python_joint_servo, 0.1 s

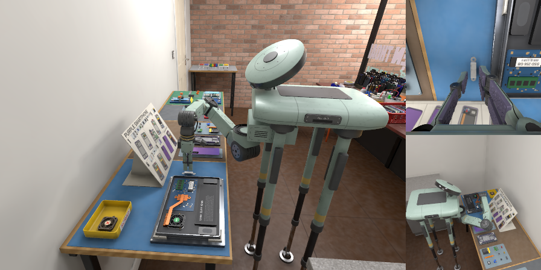R joints 53 106 -61 136 -58 97 -97, 492 99 41, 0 0 -100, -11 99 0, 24. Torso joints 521. Base. Camera 262 961 651, 16 -88 -45, -98 -18 0
arm.servo_j([0.927, 1.853, -1.060, 2.370, -1.011, 1.700, -1.698])
arm.gripper.move(0.024)
torso.move(0.521)
base.move(0.000, 0.000, 0.000)

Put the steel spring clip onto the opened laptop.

arm.servo_j([0.926, 1.835, -1.096, 2.389, -1.041, 1.684, -1.694])
